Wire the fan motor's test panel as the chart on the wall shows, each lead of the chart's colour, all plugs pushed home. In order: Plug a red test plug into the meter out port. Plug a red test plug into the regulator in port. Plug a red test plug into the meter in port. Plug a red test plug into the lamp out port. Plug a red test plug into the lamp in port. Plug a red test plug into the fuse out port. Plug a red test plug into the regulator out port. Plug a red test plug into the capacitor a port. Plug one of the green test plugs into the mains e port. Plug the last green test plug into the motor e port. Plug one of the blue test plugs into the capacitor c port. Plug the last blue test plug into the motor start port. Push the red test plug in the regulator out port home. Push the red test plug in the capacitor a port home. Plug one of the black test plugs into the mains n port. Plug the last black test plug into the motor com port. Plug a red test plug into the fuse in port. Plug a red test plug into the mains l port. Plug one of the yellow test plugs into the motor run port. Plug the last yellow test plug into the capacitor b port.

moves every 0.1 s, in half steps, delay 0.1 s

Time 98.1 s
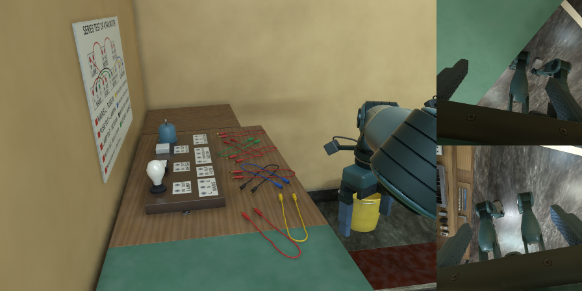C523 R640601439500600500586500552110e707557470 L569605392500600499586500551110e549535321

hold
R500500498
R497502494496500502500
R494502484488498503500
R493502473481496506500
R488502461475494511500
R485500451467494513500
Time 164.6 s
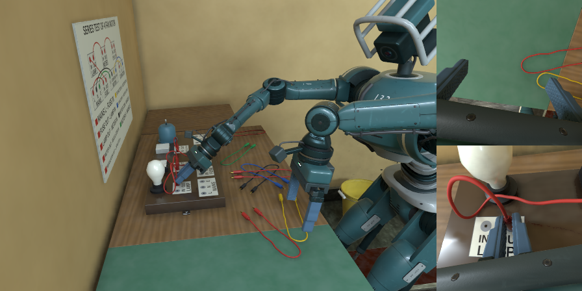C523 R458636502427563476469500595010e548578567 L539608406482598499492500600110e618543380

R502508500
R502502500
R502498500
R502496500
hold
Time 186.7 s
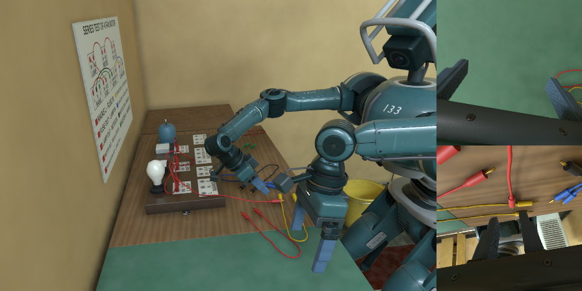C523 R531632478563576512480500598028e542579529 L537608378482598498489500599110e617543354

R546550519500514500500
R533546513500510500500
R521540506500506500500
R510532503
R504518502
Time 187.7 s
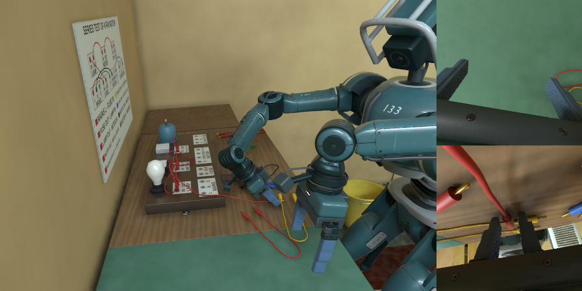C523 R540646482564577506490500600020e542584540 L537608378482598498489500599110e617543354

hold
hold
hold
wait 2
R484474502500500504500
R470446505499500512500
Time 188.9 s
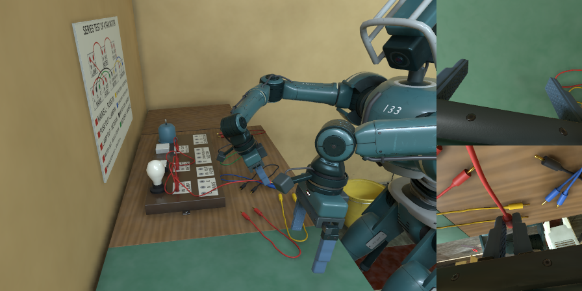C523 R532628485542591504490500600011e543570547 L537608378482598498489500599110e617543354

R444472546496500539500
R439484551496500539500
R441490552496498541500
R439494553496498541500
R439496553496500541500
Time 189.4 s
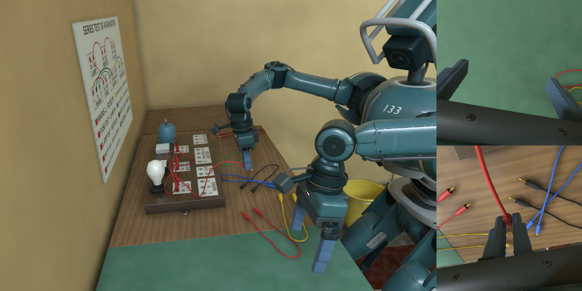C523 R517622497507600501490500599011e548561561 L537608378483598498489500599110e617543354

R439500551496500541500
R439500553496500541500
R439498553496500541500
R439498553496500541500e529504547
R439498551496500541500e529506545
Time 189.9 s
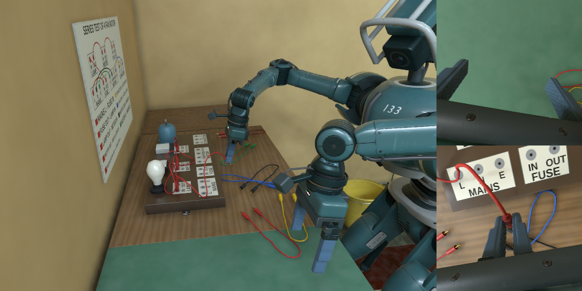C523 R501622511471596497490500599011e555562575 L537608378482598498489500599110e617543354

R439500553496500541500e529512543
R441502552496500541500
R441502552496500541500
R439504553496500541500
R443510550498500538500
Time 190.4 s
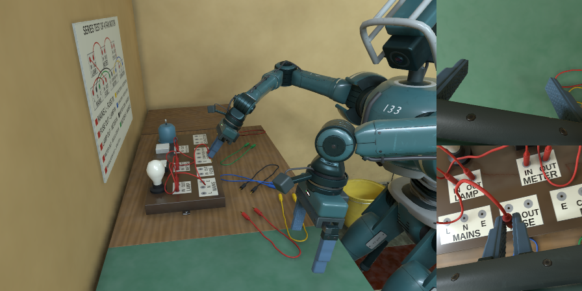C523 R485622524439579494490500599011e562566586 L537608378483598498489500599110e617543354

R458522537497500530500
R474530521498500522500
R489522509499500512500
R496508504
hold
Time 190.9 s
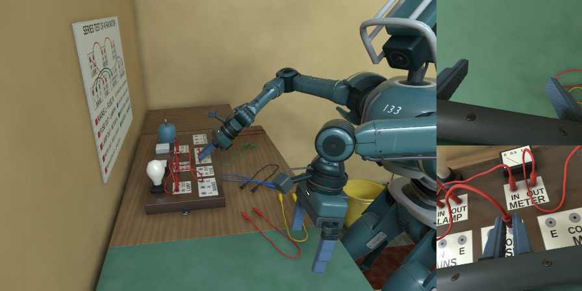C523 R477627531424565492490500599011e566573591 L537608378483598498489500599110e617543354

hold
R500510498
R500518496
R500522498
R500516500
R500510500
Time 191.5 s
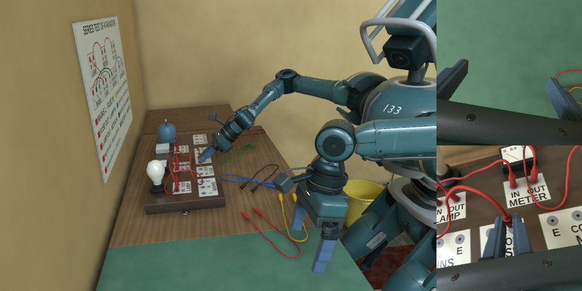C523 R477630531424565492489500599011e565574590 L537608378483598498489500599110e617542354

R500504500
hold
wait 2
R500502500
R500504500
R500506500
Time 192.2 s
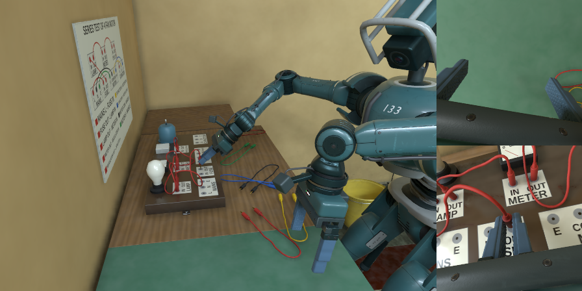C523 R477632531424565492490500599011e565575590 L537608378482598498489500599110e617542354

R500508500
R500510500
R500510500e500498500
R500508500e500496500
Re498498498
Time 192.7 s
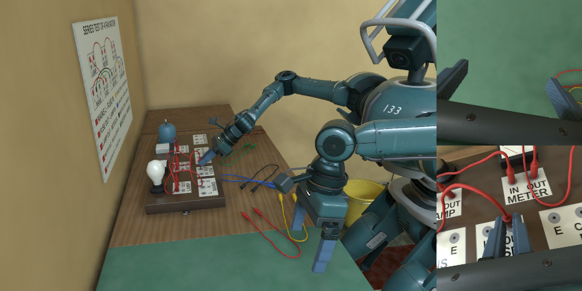C523 R477633531424564492490500599011e565576590 L537608378483598498489500599110e617543354

hold
hold
R502516500
R502526500
R502532500
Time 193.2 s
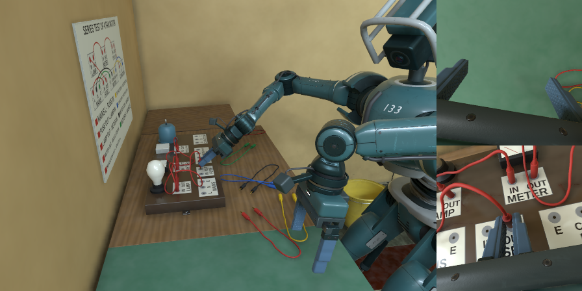C523 R477634531424564492490500599011e565576590 L537608378482598498489500599110e617542354

R502532500
R502536500
R502534500
hold
R502528502
